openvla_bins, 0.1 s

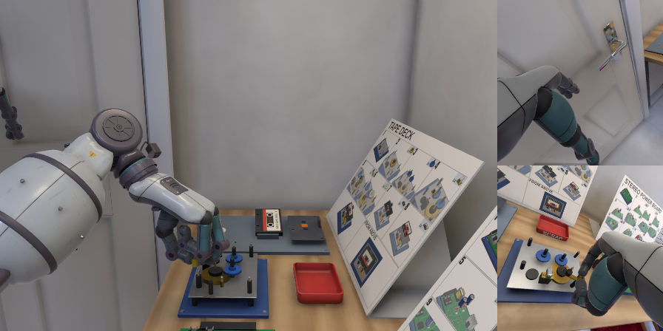R -91 170 685, 9 97 23, 91 2 -42, 0, tips 25 43 133, 28 71 135, 9 56 78. L -548 -58 840, 1 96 27, -31 25 -91, 119, tips 21 13 152, 30 -130 154, 6 -130 154. Camera 1215, -1 -96 -26

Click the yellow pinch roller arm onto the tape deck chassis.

128 129 128 128 128 128 0 128 128 128 128 128 128 128 128 128 128 128 128 128 128 128 255 128 128 128 128 128 128 128 128 128
